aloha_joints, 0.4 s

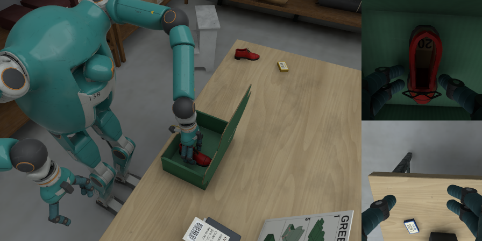R joints 42 109 -35 125 97 -68 -58, 363 -397 970, 16 1 -99, -9 100 0, 72, tips 0 -45 146, 12 43 147, -12 43 147. L joints 109 22 -113 72 100 -52 -21, 547 -7 830, 20 0 -98, 3 100 0, 47, tips 0 32 145, 12 -32 146, -12 -32 147. Torso joints 471. Base. Camera 769 -534 1674, -31 58 -75, 89 45 -1
[1.897, 0.386, -1.971, 1.262, 1.743, -0.899, -0.365, 0.37, 0.000, 0.032, 0.145, 0.012, -0.032, 0.146, -0.012, -0.032, 0.147, 0.726, 1.895, -0.606, 2.189, 1.700, -1.189, -1.006, 0.57, 0.000, -0.045, 0.146, 0.012, 0.043, 0.147, -0.012, 0.043, 0.147, 0.471, 0.000, 0.000, 0.000]

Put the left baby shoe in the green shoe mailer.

[1.935, 0.420, -1.945, 1.300, 1.757, -0.935, -0.367, 0.38, 0.000, 0.032, 0.145, 0.012, -0.032, 0.146, -0.012, -0.032, 0.147, 0.726, 1.895, -0.606, 2.189, 1.700, -1.189, -1.005, 0.57, 0.000, -0.045, 0.146, 0.012, 0.044, 0.147, -0.012, 0.044, 0.147, 0.471, 0.000, 0.000, 0.000]
